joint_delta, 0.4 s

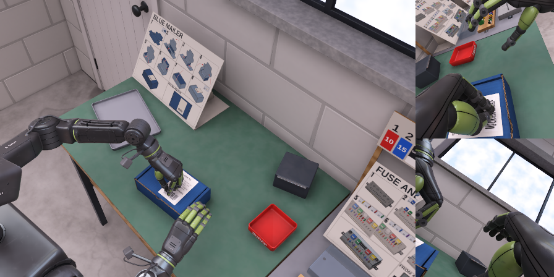R joints 1 59 -48 136 -67 -62 99, 423 -209 986, 89 3 -46, 46 2 89, 82, tips 15 -2 124, 21 95 125, 4 95 125, -12 94 122, -28 96 107. L joints 70 18 -72 86 85 -64 -12, 469 -61 941, -13 -4 -99, -26 97 -1, 0, tips 15 -44 123, 22 -52 126, 4 -48 124, -13 -51 122, -28 -53 109. Torso joints 434. Base. Camera 18 -572 2012, 50 39 -77, 61 -79 0

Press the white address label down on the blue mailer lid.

R499503502499501499503502t500500500i500500500m500501500r500502500l501501499 L487498496491495509489500t499502499i500502499m500498501r500501500 B500500500
